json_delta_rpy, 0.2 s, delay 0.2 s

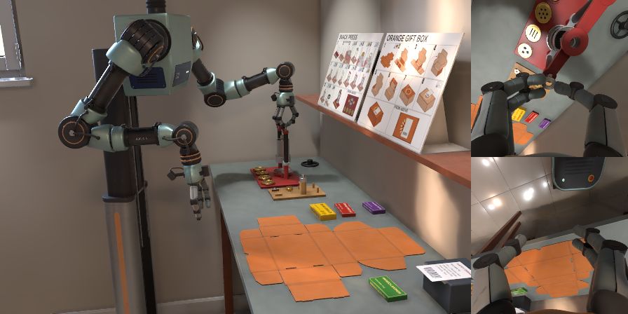R 216 -249 128, 14 0 -99, 0 100 0, 74, tips 0 -46 145, 12 45 147, -12 45 147. L 456 428 246, 0 0 -100, 71 70 0, 11, tips 0 15 129, 12 -13 131, -12 -13 131. Base. Camera 513 -1608 645, -13 96 -25, 99 13 -4

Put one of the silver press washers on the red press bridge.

{"left": {"position": {"x": -0.4, "y": 0.2, "z": -1.9}, "grip": 0.00}}
